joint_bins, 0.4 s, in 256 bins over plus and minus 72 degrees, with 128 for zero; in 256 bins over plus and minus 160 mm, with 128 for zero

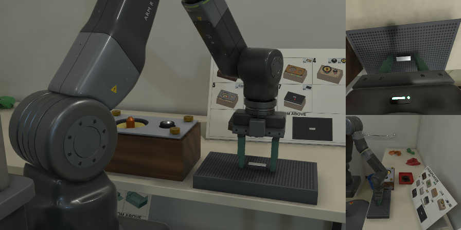R joints 24 41 97 0 42 -24, 442 -240 44, 0 0 -100, -1 -100 0, 59. Torso joints 411. Base. Camera -392 -328 381, 91 32 -26, 32 -95 -1

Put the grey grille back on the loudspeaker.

128 128 128 127 128 129 68 128 128 128 128
